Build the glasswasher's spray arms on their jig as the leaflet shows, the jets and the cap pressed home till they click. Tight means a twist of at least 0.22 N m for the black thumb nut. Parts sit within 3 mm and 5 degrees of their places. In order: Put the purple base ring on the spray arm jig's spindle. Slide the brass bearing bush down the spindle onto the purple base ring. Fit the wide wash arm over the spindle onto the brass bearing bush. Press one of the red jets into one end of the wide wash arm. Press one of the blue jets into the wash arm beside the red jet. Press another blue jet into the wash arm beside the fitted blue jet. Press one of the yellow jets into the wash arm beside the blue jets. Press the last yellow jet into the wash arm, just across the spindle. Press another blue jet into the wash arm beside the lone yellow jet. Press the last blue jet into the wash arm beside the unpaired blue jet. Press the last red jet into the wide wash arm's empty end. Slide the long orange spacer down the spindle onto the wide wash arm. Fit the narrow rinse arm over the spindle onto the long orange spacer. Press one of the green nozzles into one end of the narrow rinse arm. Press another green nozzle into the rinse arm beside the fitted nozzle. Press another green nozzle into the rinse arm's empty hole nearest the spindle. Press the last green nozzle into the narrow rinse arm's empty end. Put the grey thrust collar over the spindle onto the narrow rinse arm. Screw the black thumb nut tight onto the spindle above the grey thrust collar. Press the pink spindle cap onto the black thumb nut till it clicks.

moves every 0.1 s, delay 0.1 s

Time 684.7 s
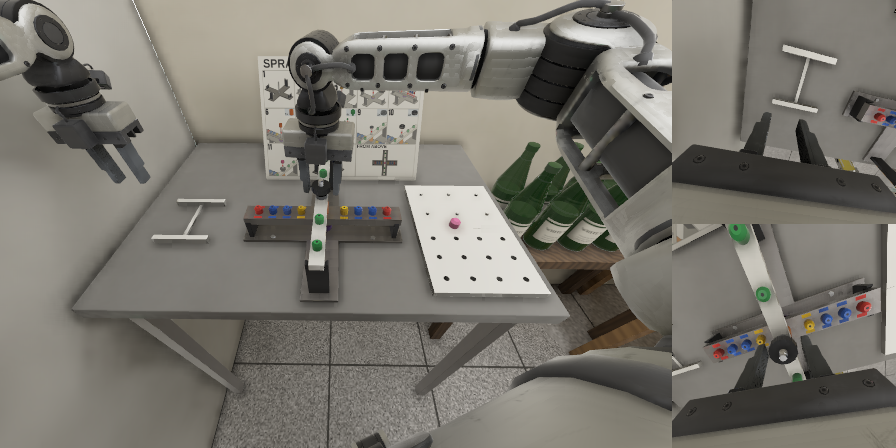C546 R496582345499600500600501500046e565523323 L409574343500600500600500499036e407521271 E480546

R500500500500440499500e499500500
R500500500500439499500
R500500500500443500500
R500500500500465500500
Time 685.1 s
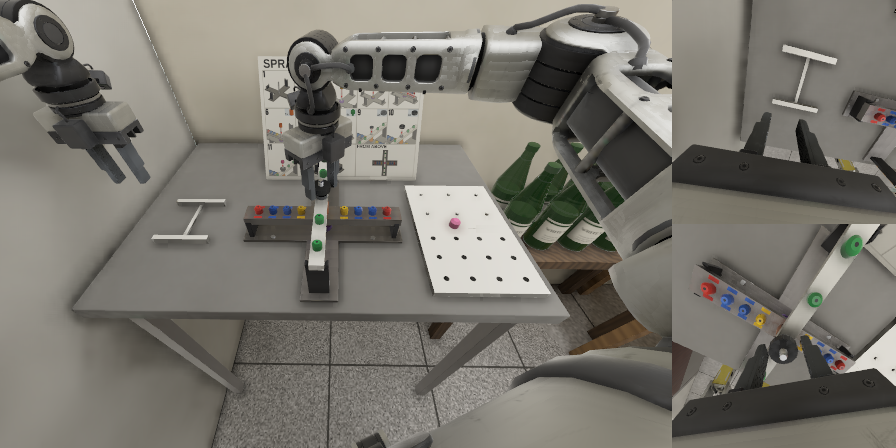C546 R496582345500600500563500578046e564524323 L409574343500600500600500499036e407521271 E480546

R500500501500487500500
hold
hold
R500500499500501500460
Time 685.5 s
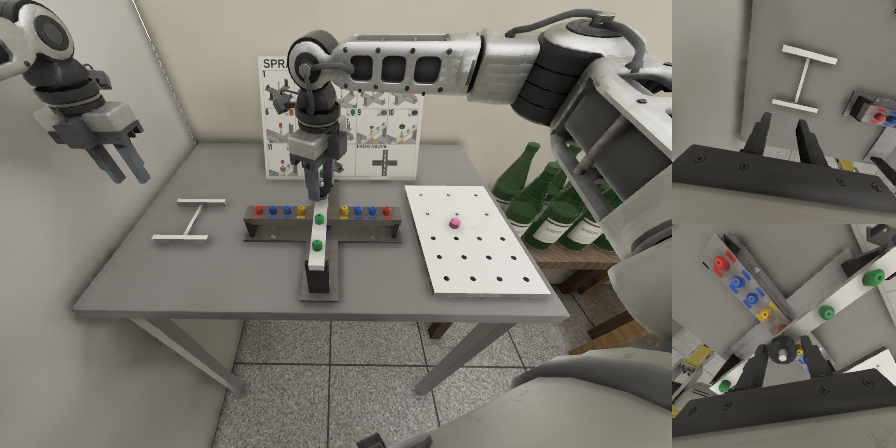C546 R496582345500600499545501589046e564525323 L409574343500600500600500499036e407521271 E480546

R500500499500500500460
R500500500500500500460
hold
R500500501500504500500
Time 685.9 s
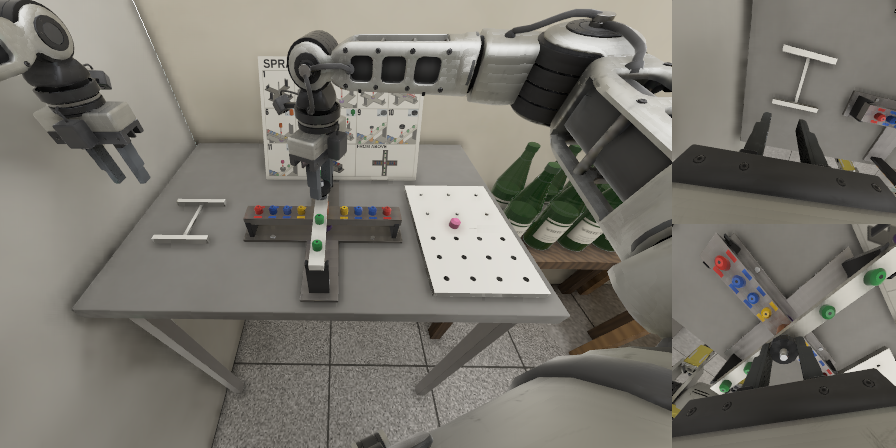C546 R496582345500600499545501589033e564525323 L409574343500600500600500499036e407521271 E480546

R500500501500525500500
R500500501500548500500
R500500501500559500500e501495499
R501500501500561500500
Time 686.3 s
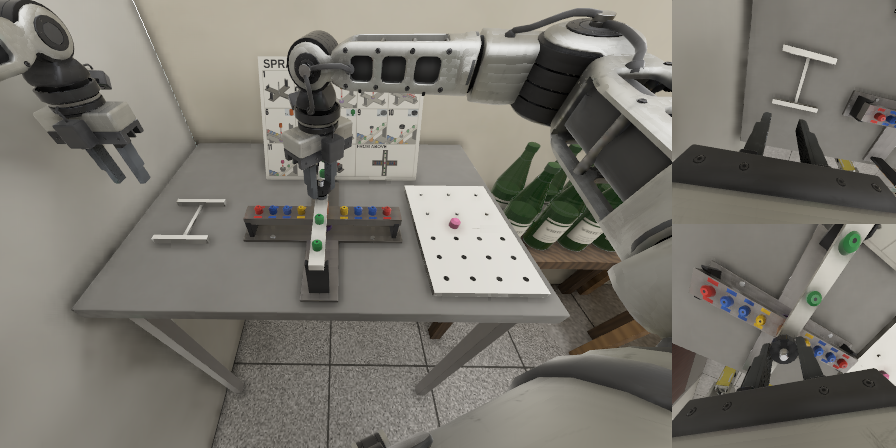C546 R496582345500600499580501559033e564524323 L409574343500600500600500499036e407521271 E480546

R501500501500561500500
R501500501500561500500
R501500501500561500500e501494499
R501500501500561500500
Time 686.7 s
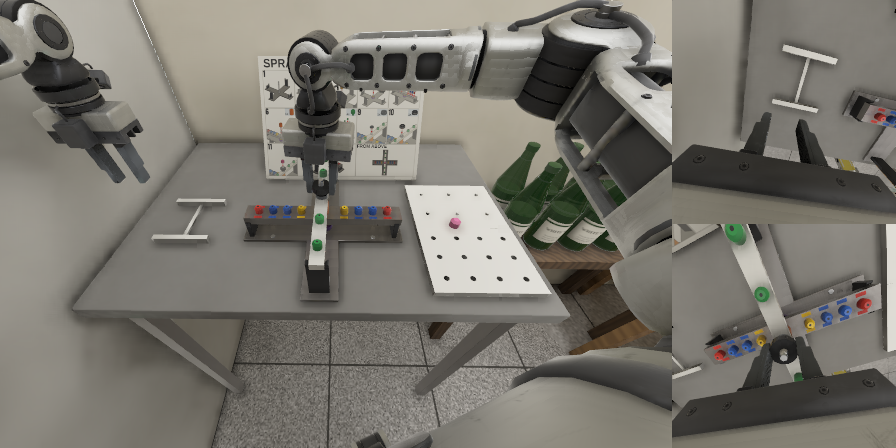C546 R496582345499600500597501475032e565523323 L409573343500600500600500499036e407521271 E480546

R501500501500561500500
R501500501500561500500
R501500501500561500500
R501500501500561500500e499493499
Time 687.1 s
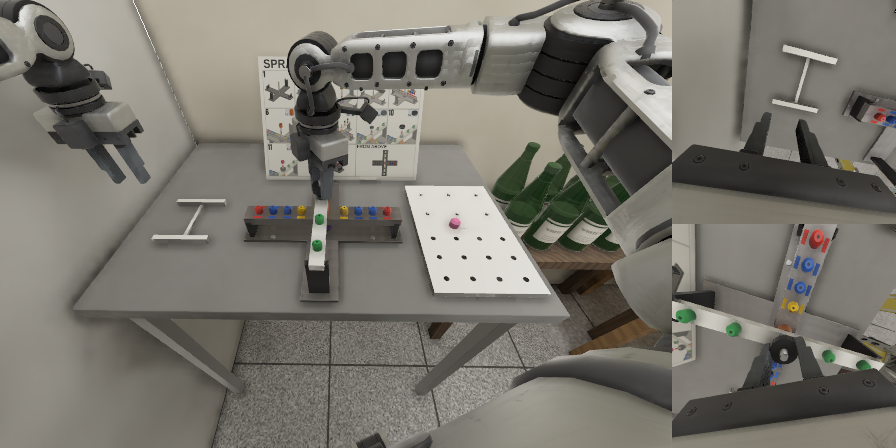C546 R496582345500600500541500409032e564521323 L410574343500600500600500499036e407521271 E480546

R501500501500561500500
R501500501500562500500
R501500501500562500500
R501500501500561500500
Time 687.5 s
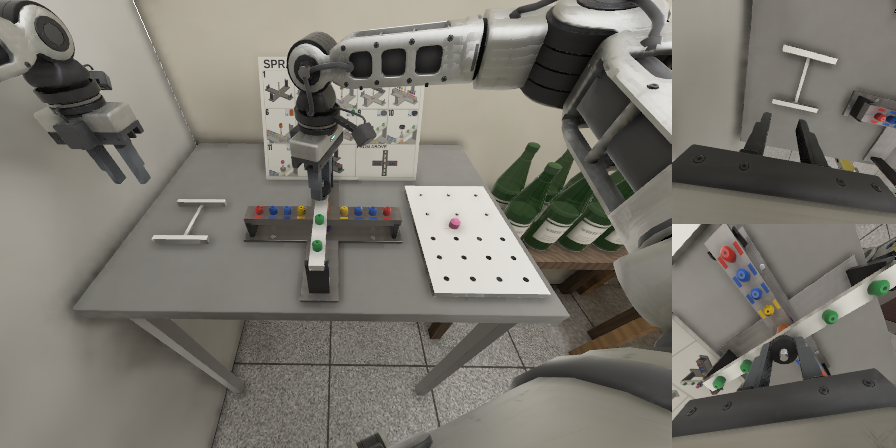C546 R496582345500600500454500411032e564519323 L409574343500600500600500499036e407521271 E480546

R501500501500561499500e496493499
R501500500500561499500
R501500500500561500500
R501500500500561500500
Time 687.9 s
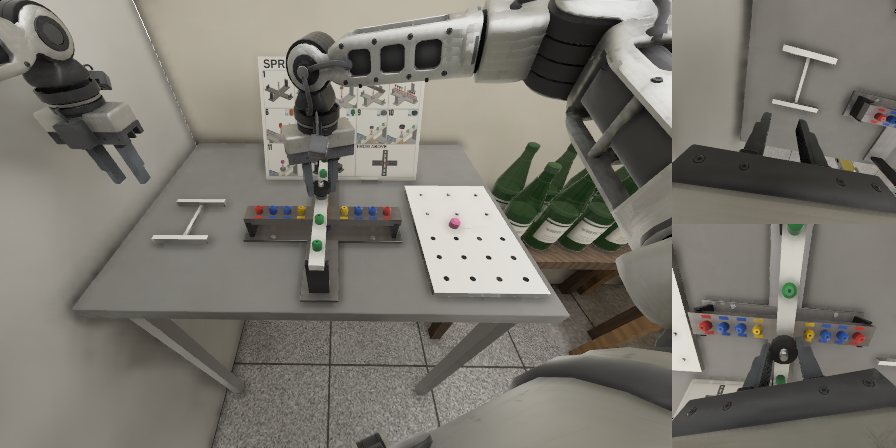C546 R496582345500600500402500481032e563517322 L409574343500600500600500499036e407521271 E480546

R501500500500561500500e498491498
R501500500500561500500
R501500500500560500500
R501500500500560500500
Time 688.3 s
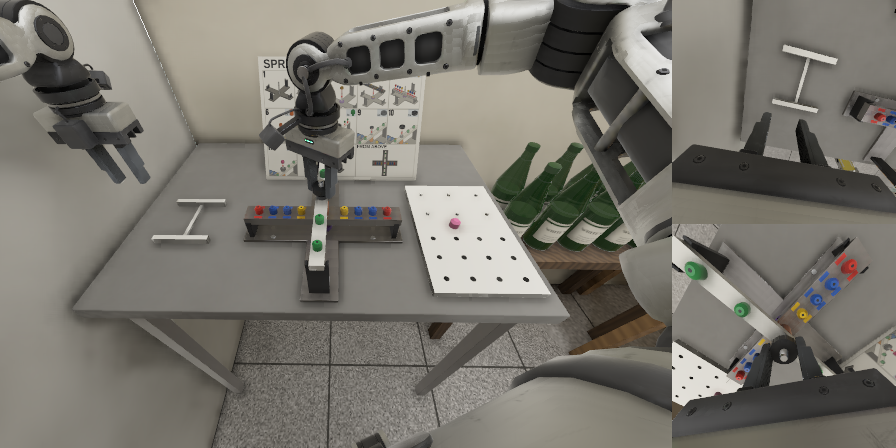C546 R496582345500600500432500573032e562513321 L409574343500600500600500499036e407521271 E480546

R501500500500561500500
R501500501500557500500
R501500501500536500500
hold
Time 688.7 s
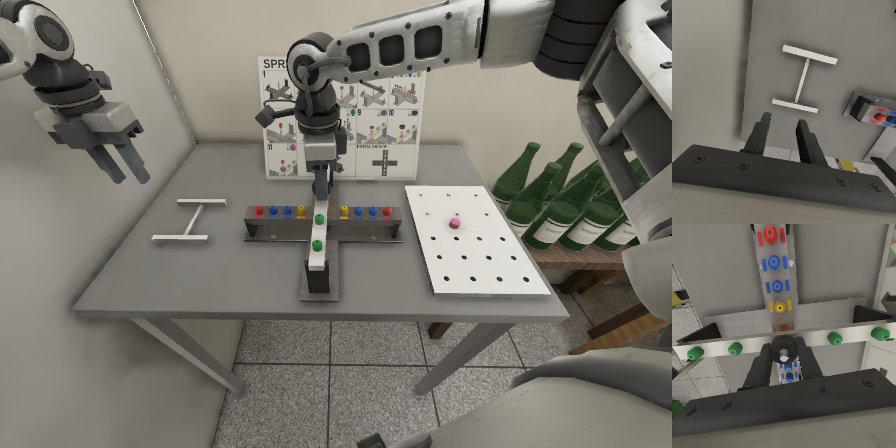C546 R496582345500600500497500600032e562511321 L409574343500600500600500499036e407521271 E480546

R501500501500502500500
hold
R501500501500500500514
hold
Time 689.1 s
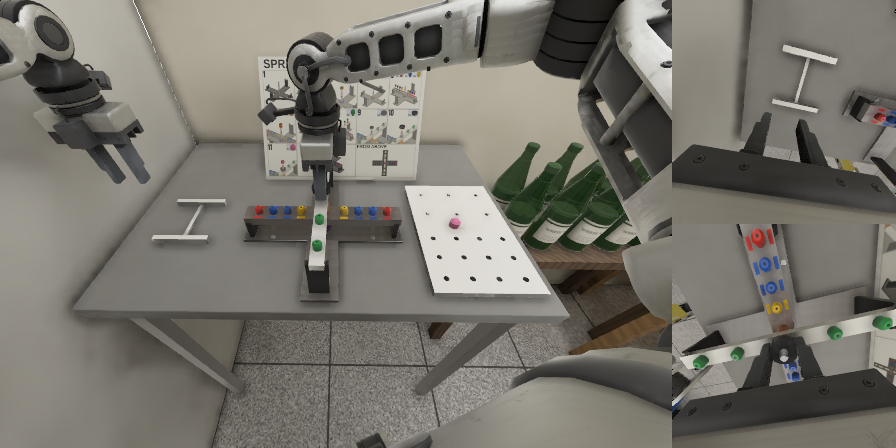C546 R496582345500600499502501600032e562511321 L409574343500600500600500499036e407521271 E480546

R500500500
hold
R499500499500495500500
R500500500500475500500e500500500
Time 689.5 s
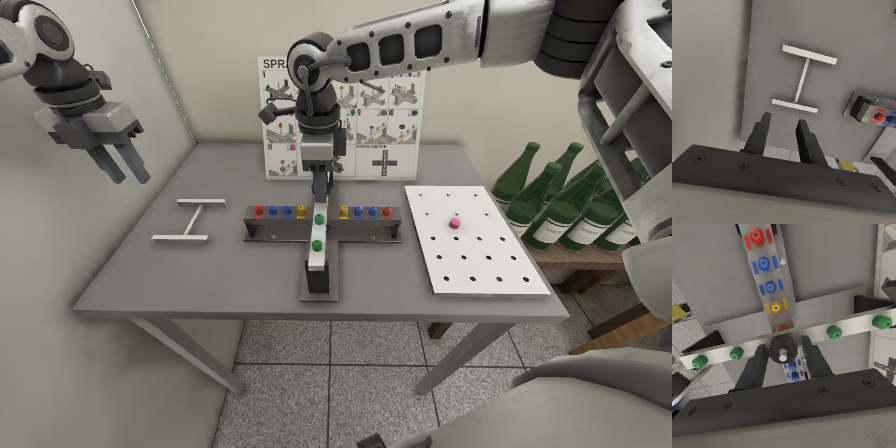C546 R496582345500600500501500600046e562511321 L409574343500600500600500499036e407521271 E480546

R500500500500453500500
R500500500500442500500
R500500500500439500500
R500500500500439500500
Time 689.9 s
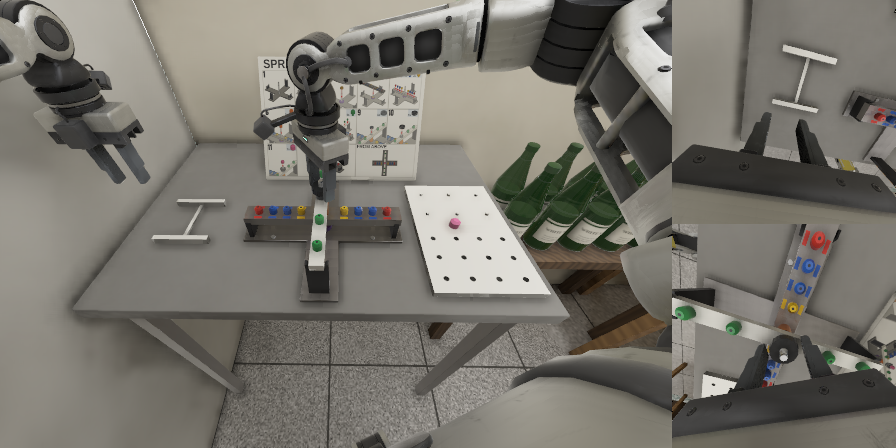C546 R496582345500600500438501578046e562513321 L409574343500600500600500499036e407521271 E480546

R500500500500440500500
R500500500500440500500
R500500501500439500500e500504501
R500500500500439500500
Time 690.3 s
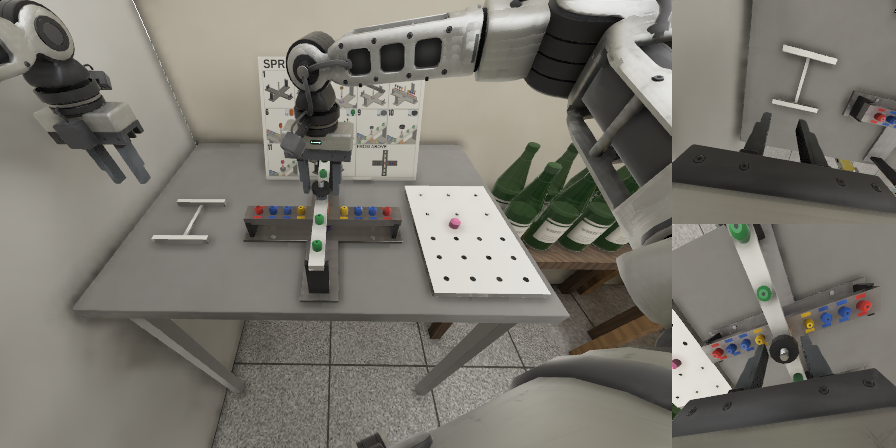C546 R496582345501600500401501489046e563516322 L409574343500600500600500499036e407521271 E480546

R500500500500440500500
R500500500500440500500
R500500500500439500500
R500500499500439500500e502502500
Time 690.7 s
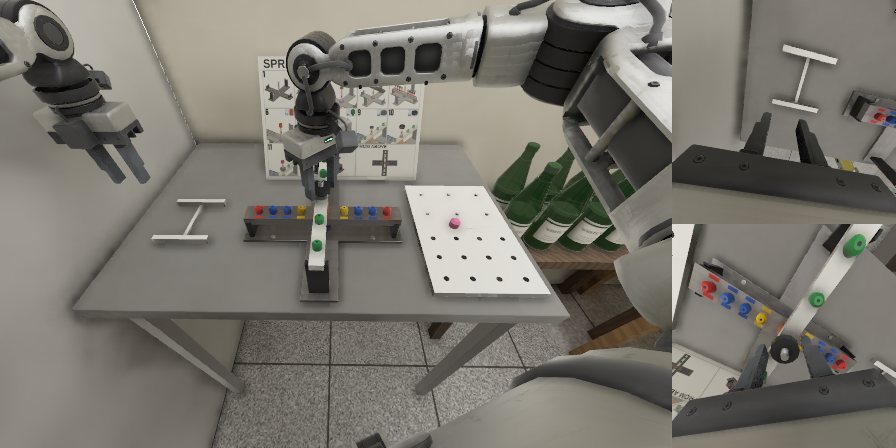C546 R496582345500600500437501422046e563518322 L409574343500600500600500499036e407521271 E480546

R500500500500440500500
R500500500500440500500
R500500500500439500500
R500500500500439500500
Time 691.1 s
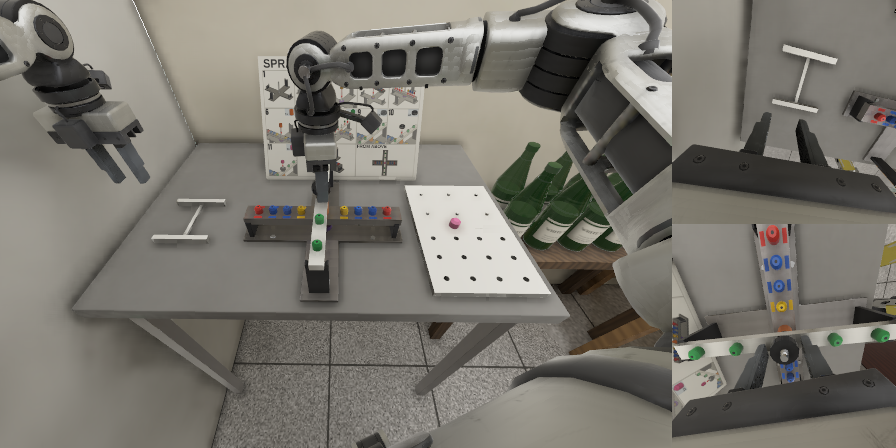C546 R496582345500600501533501406046e564521323 L409573343500600500600500499036e407521271 E480546

R500500500500440500500
R500500500500440500500e501501500
R500501500500439500500
R500500500500439500500
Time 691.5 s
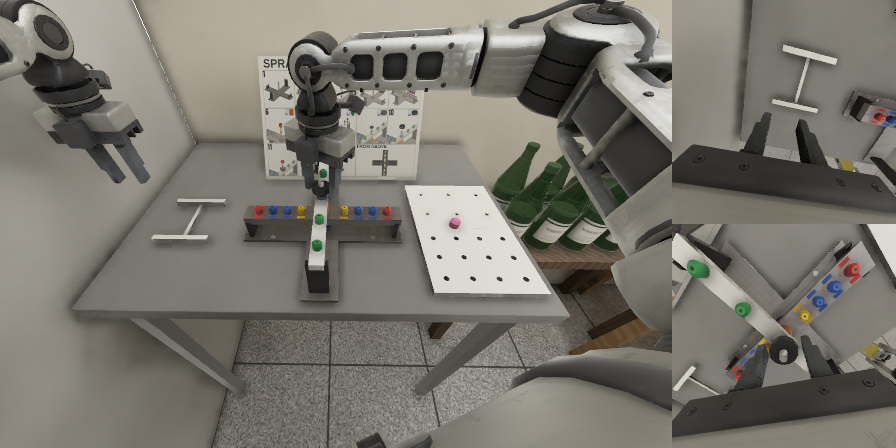C546 R496582345499600501590501456046e564522323 L409574343500600500600500499036e407521271 E480546

R500500500500440500500
R500500500500440500500
R500501500500439500500
R500500500500439500500e500500500
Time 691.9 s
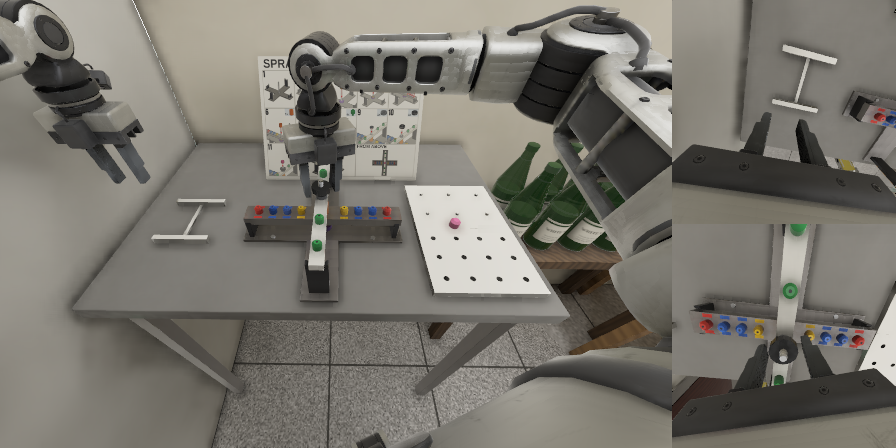C546 R496582345499600500590501543046e565524323 L409574343500600500600500499036e407521271 E480546

R500500500500444500500
R500499500500465500500
R500500500500487499500
hold
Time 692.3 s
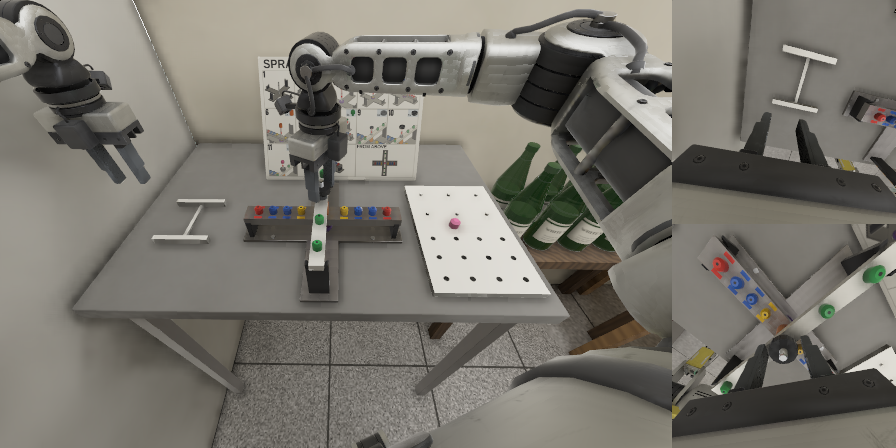C546 R496582345500600499546501589046e565525323 L409574343500600500600500499036e407521271 E480546

R500500500500500500500
hold
R500500500500500500460
R500500500500500500460
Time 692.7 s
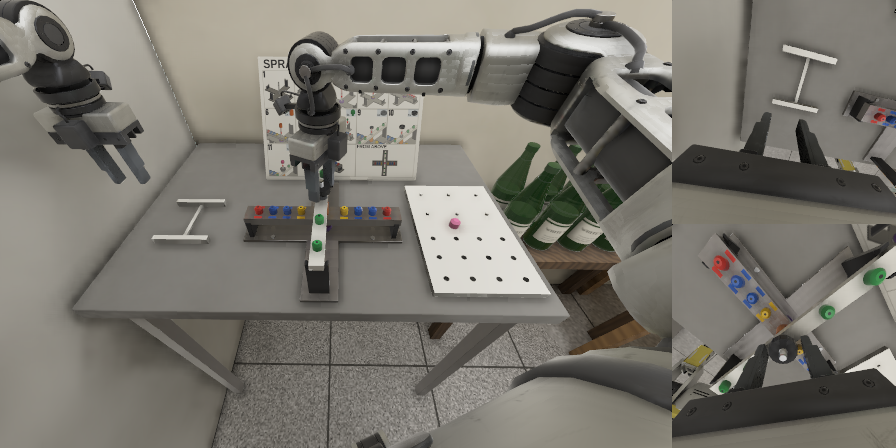C546 R496582345500600499545501589045e564525323 L409574343500600500600500499036e407521271 E480546

R500500501500500500465
hold
R500500501500504500500
R500500501500525500500
R500500501500548500500
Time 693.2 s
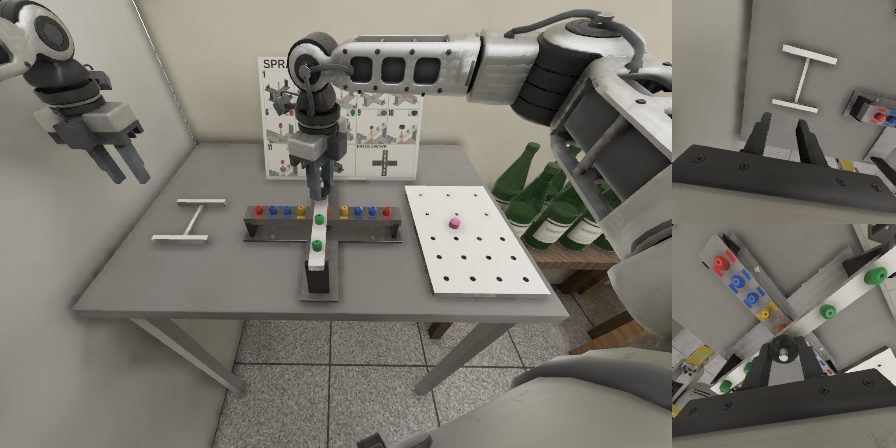C546 R496582345500600499547501588035e564525323 L409574343500600500600500499036e407521271 E480546

R500500501500559500500
R500500501500561500500
R500500501500561500500e500494499
R501500501500561500500
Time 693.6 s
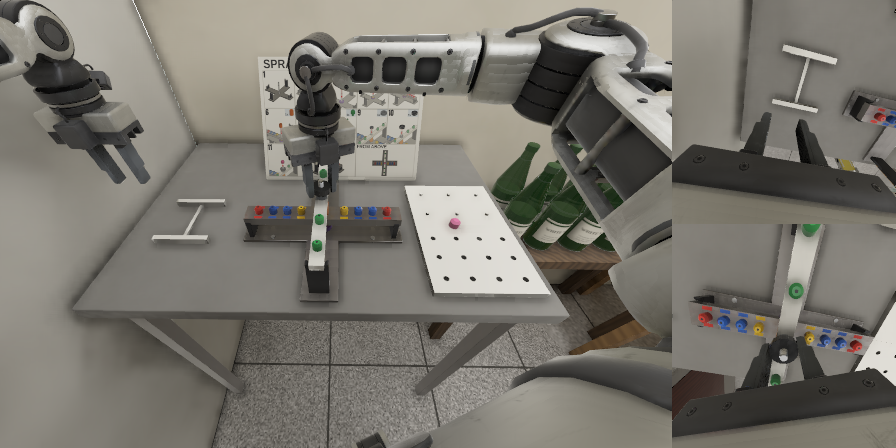C546 R496582345499600499598501519035e565523323 L409574343500600500600500499036e407522271 E480546

R501500501500562500500
R501500501500562500500
R501500501500561500500
R501500501500561500500e499493499
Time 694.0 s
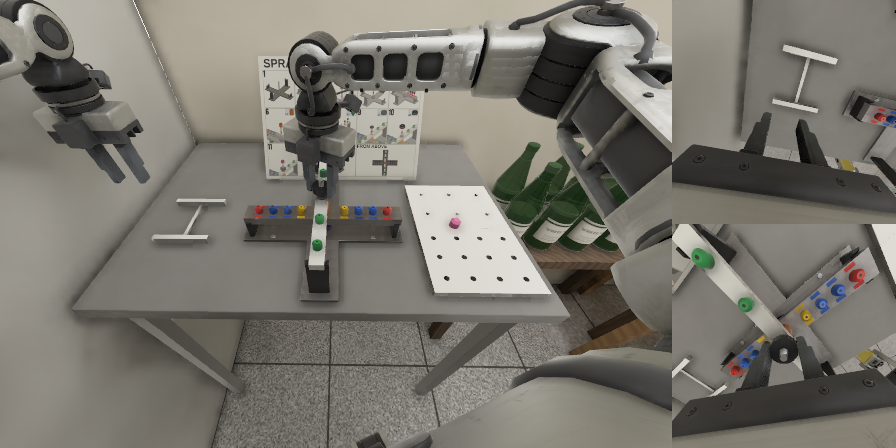C546 R496582345499600500583501444035e565522323 L409573343500600500600500499036e407521271 E480546

R501500501500562500500
R501500501500562500500
R501500501500561500500
R501500501500561500500
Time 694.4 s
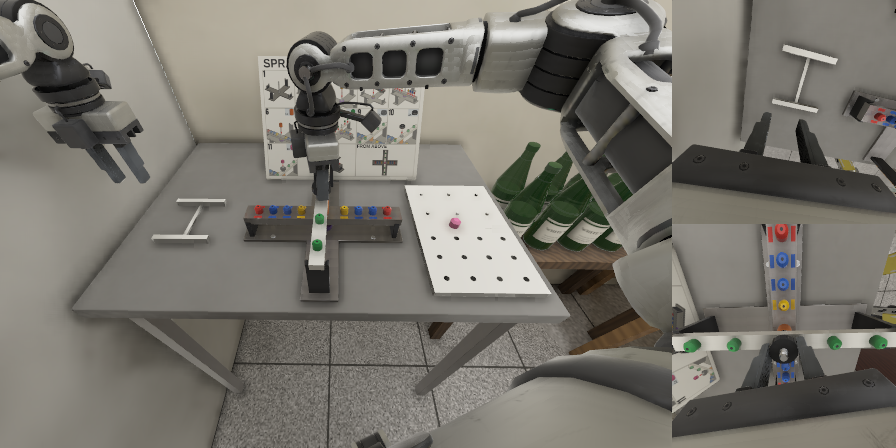C546 R496582345500600501508501400035e564520323 L409573343500600500600500499036e407521271 E480546

R501500500500562500500e498493499
R501500500500562500500
R501500500500561500500
R501500500500561500500
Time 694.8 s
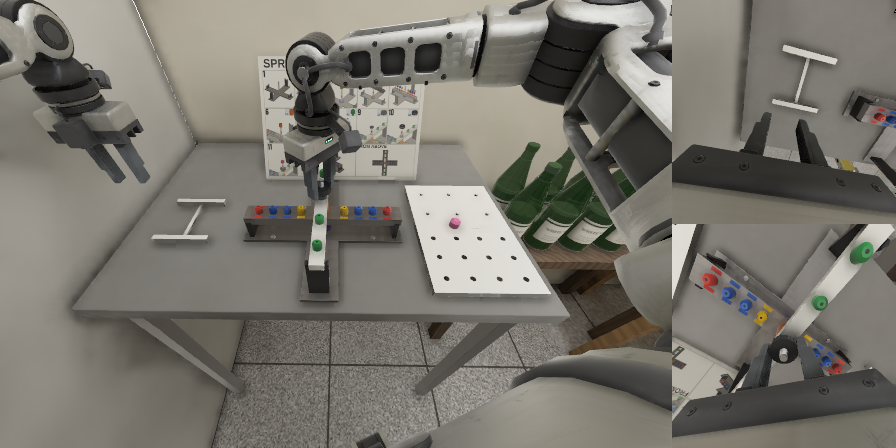C546 R496582345501600501420501440035e563517322 L409574343500600500600500499036e407521271 E480546

R501500500500561500500e498494499
R501500500500561500500
R501500500500561500500
R501500500500560500500e499492498
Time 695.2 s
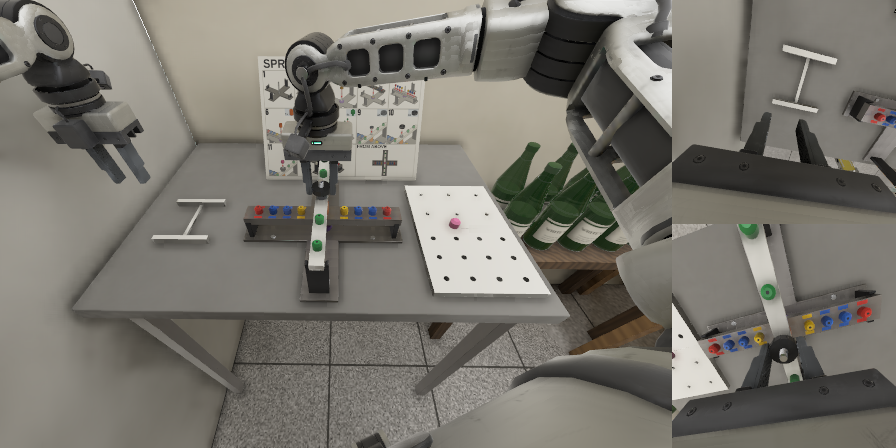C546 R496582345501600500403501526035e562515322 L409574343500600500600500499036e407521271 E480546

R500500500500560500500
R500500500500561500500
R500500500500561500500
R500500500500557500500
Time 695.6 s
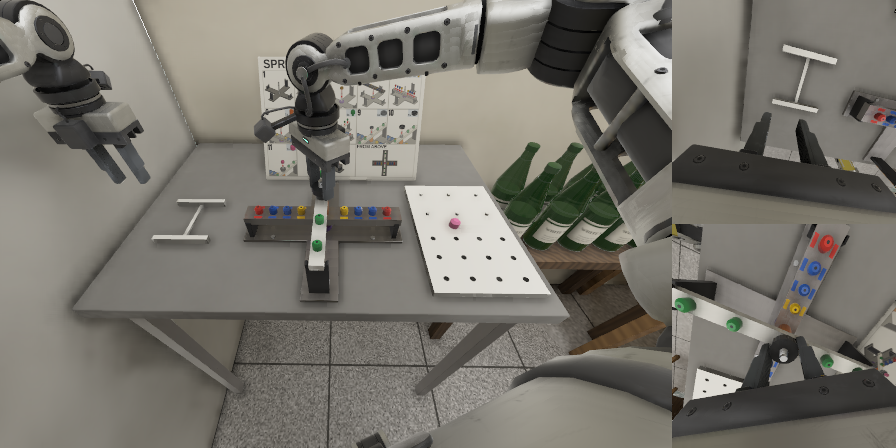C546 R496583345501600499450501586035e562513321 L409574343500600500600500499036e407521271 E480546

R500500500500536500500
hold
hold
R500500501
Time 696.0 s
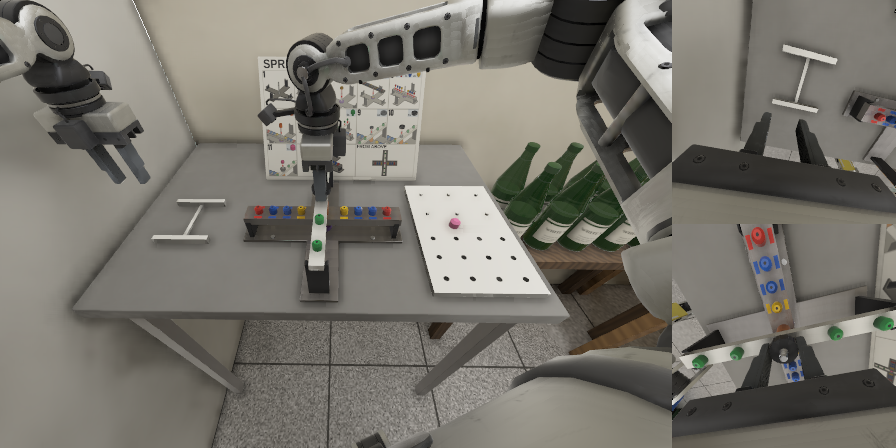C546 R496583345500600499502501600035e561511321 L409574343500600500600500499036e407521271 E480546

R500500501500500500512
hold
hold
hold
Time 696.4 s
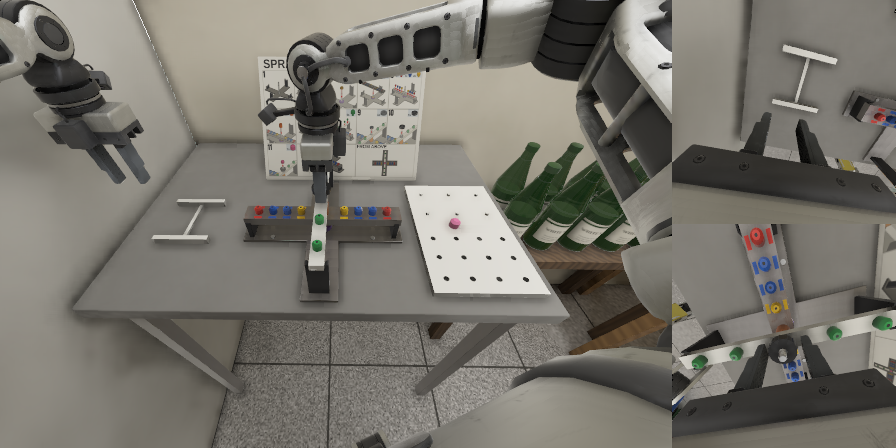C546 R496583346500600499502501600047e561511321 L409574343500600500600500499036e407521271 E480546

R500500499500496500500
R500500499500476500500
R500500500500455500500e501504501
R500501500500444500500
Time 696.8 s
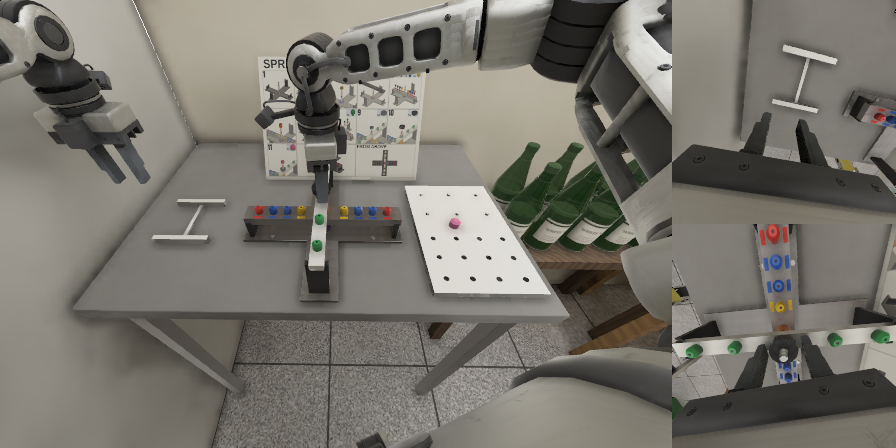C546 R496583345500600499478501598047e562512321 L409574343500600500600500499036e407521271 E480546

R500500500500442500500
R500500500500442500500
R500500500500442500500
R500500500500442500500e502502500
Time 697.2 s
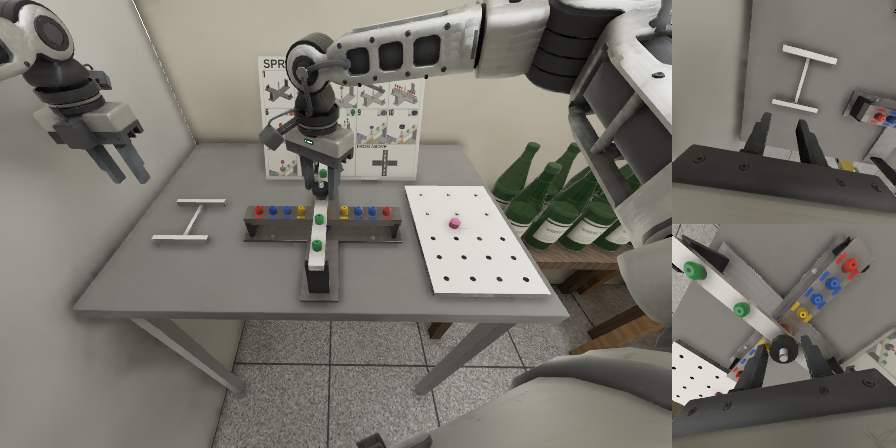C546 R496583345501600500407501538047e562516322 L409574343500600500600500499036e407521271 E480546

R500500500500443500500
R500500500500443500500
R500500500500442500500
R500500500500442500500
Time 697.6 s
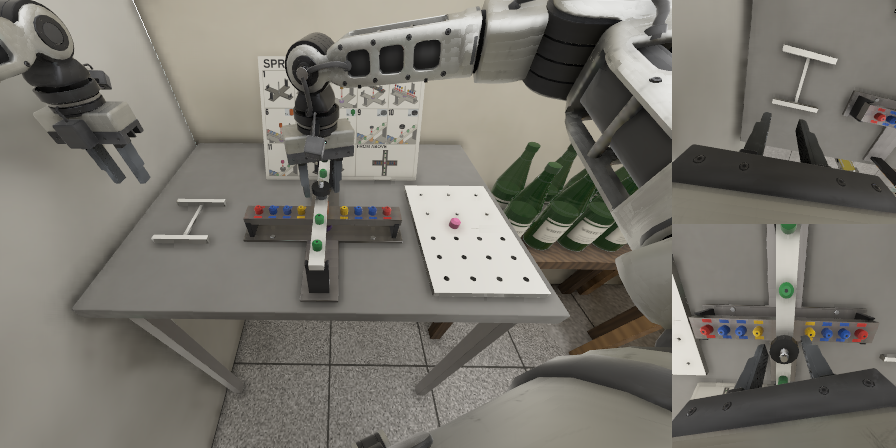C546 R496583345501600500406501465047e563516322 L409574343500600500600500499036e407521271 E480546

R500500500500442500500
R500500500500442500500
R500500500500442500500e502502500
R500500500500442500500
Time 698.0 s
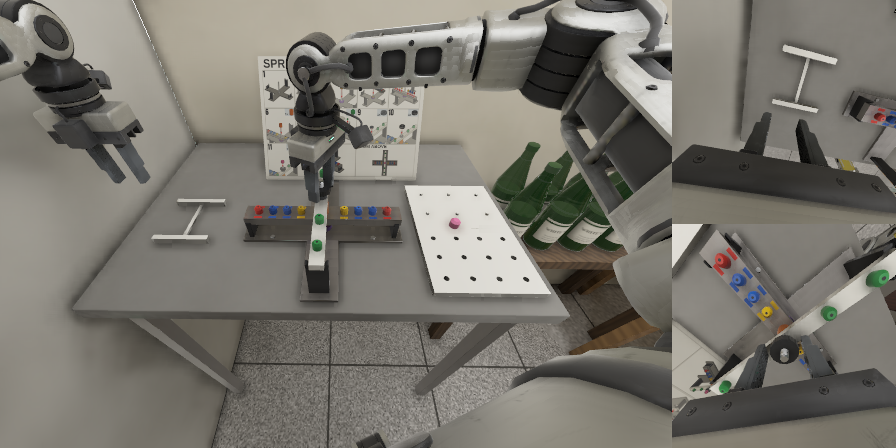C546 R496582345500600501465501406047e564519323 L409574343500600500600500499036e407521271 E480546

R500500500500442500500
R500500500499442500500
R500500500500442500500
R500500500500443500500
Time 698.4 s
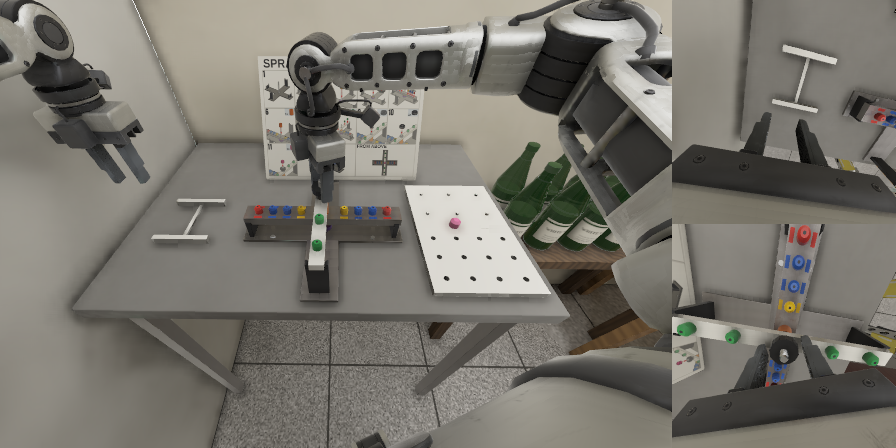C546 R496582345500600500549500413047e564521323 L409573343500600500600500499036e407521271 E480546

R500501500500443500500e500500500
R500500500500442500500
R500499500500442500500
R501500500500442500500
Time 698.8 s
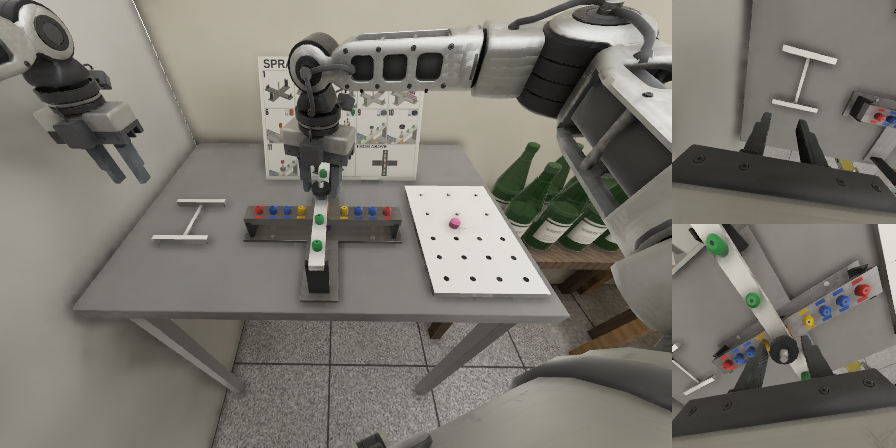C546 R496582345499600500598501479047e565522323 L409574343500600500600500499036e407521271 E480546

R500500501500442500500
R500501500500442500500
R500500500500446500500
R500500500500466500500
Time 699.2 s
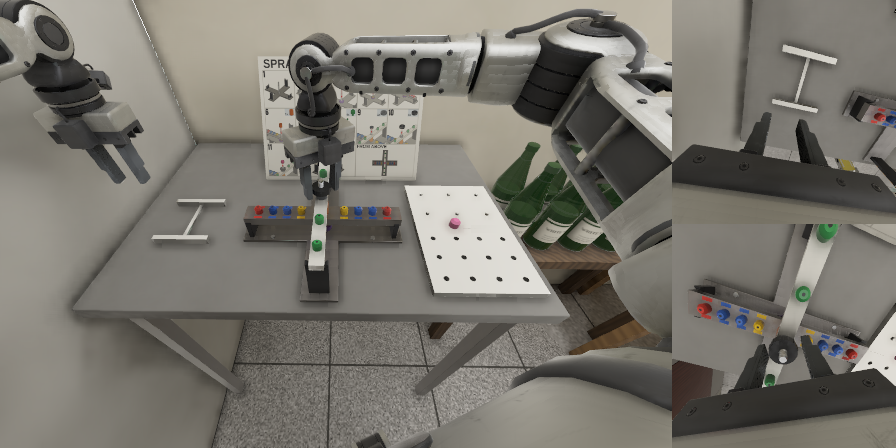C546 R496583345499600499574501567047e565525323 L409574343500600500600500499036e407521271 E480546

hold
R500500500500498500500
R500500500
hold
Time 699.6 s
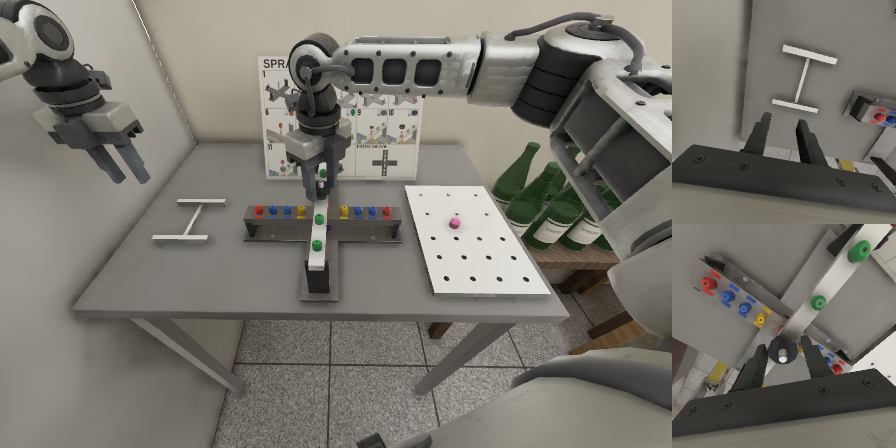C546 R496583345499600499566501575047e565525323 L409574343500600500600500499036e407521271 E480546

R500500500500500500460
R500500500500500500460
R500500500500500500460
hold
R501500501501505499500
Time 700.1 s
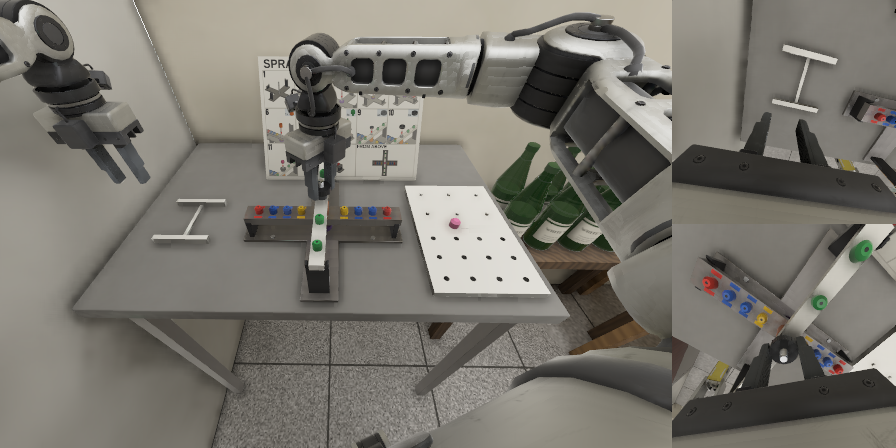C546 R496583345499600499566501575035e565525323 L409574343500600500600500499036e407521271 E480546

R501500501500525499500e500494499
R501500501500546500500
R501500501500557500500
R501500501500559499500
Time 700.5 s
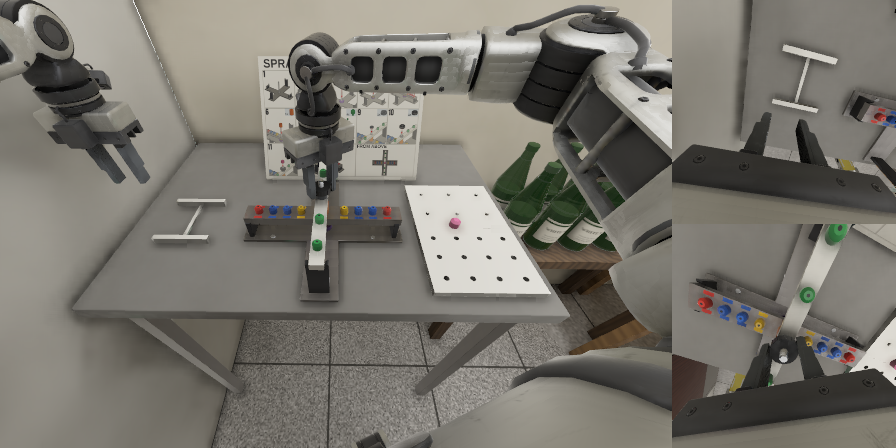C546 R496582345499600499592501539035e565523323 L409573343500600500600500499036e407521271 E480546

R501500501500559499500
R501500501500559500500
R501500501500560500500e500493499
R501500501500560500500
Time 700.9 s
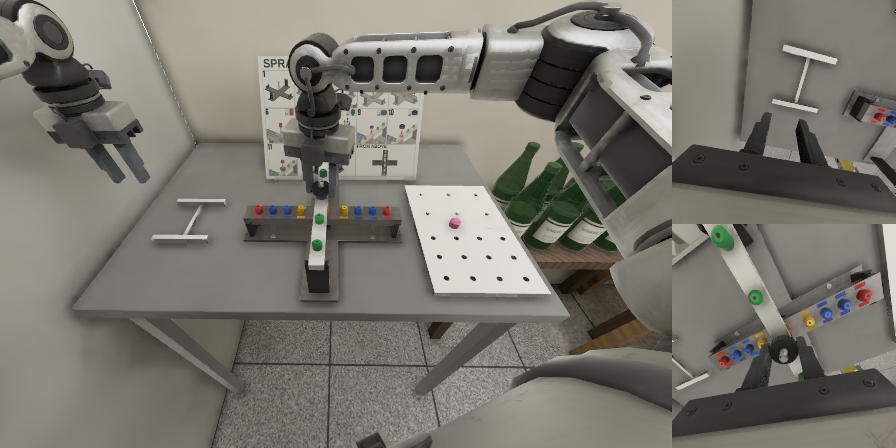C546 R496583345499600500594501465035e565523323 L409573343500600500600500499036e407521271 E480546

R501500501500560500500
R501500501500559500500
R501500501500559500500
R501500501499560500500
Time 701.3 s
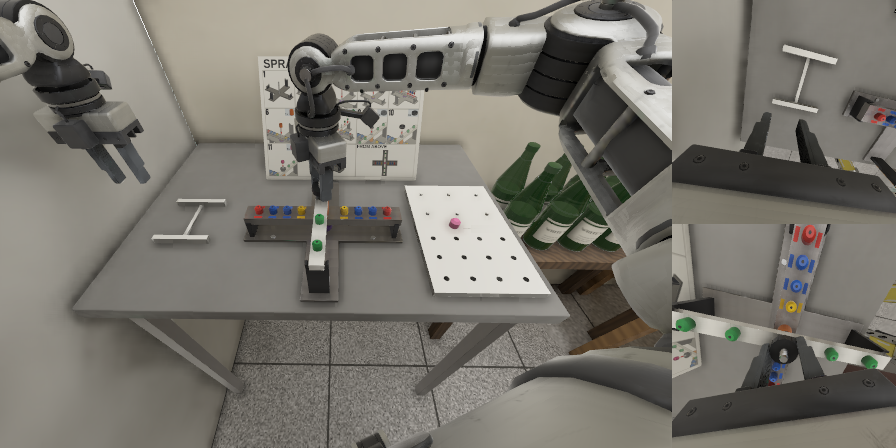C546 R496583345499600501533501406035e564521323 L410574343500600500600500499036e407521271 E480546

R501500501499560500500e498493499
R501500500499559500500
R501500500500559500500
R501500500499560500500
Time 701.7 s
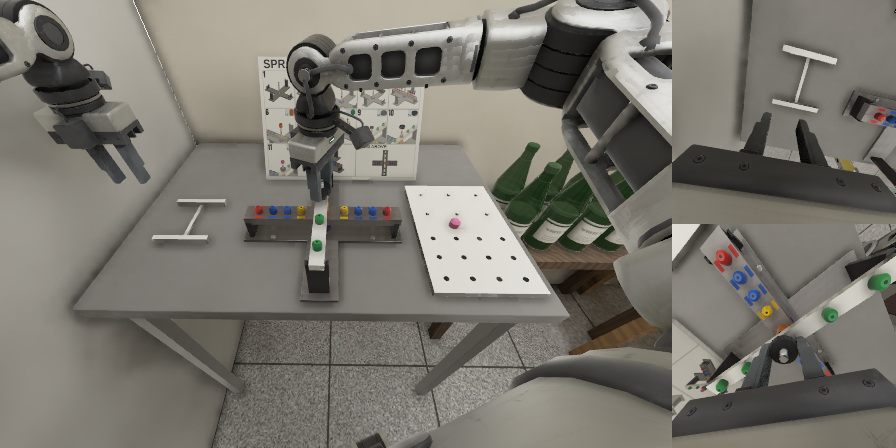C546 R496583345500600501449501414035e564519323 L409574343500600500600500499036e407521271 E480546

R501500500499560500500
R501500500500560500500
R501500500500559500500e498491498
R501500500500559500500
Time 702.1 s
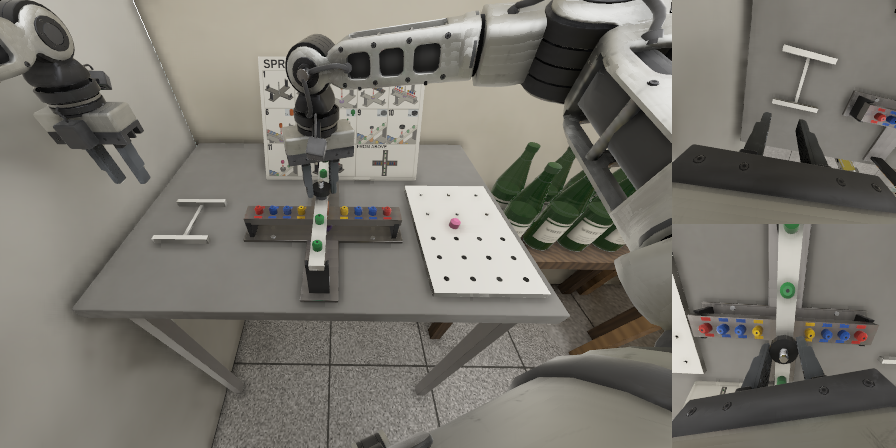C546 R496583345501600500400501495035e563516322 L409574343500600500600500499036e407521271 E480546

R501500500500559500500
R501500500500555500500
R500500501500535500500
hold
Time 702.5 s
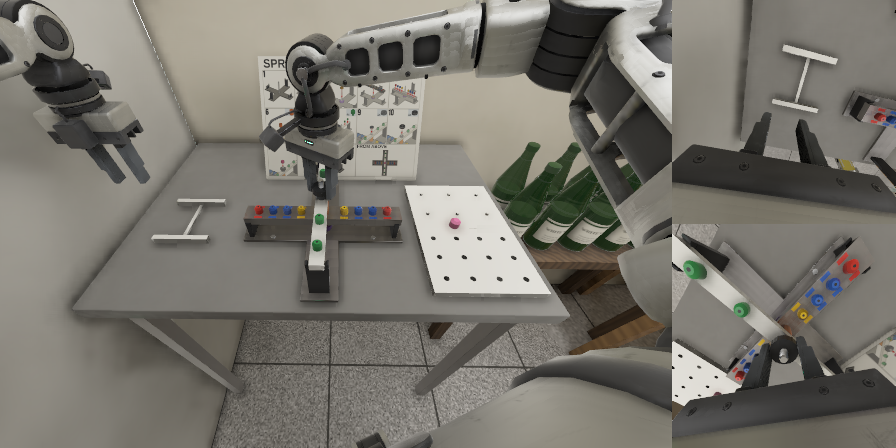C546 R496583345501600500423501563035e562514322 L409574343500600500600500499036e407521271 E480546

R500500501500503500500
hold
R501500501500503500500
R501500501500511500500
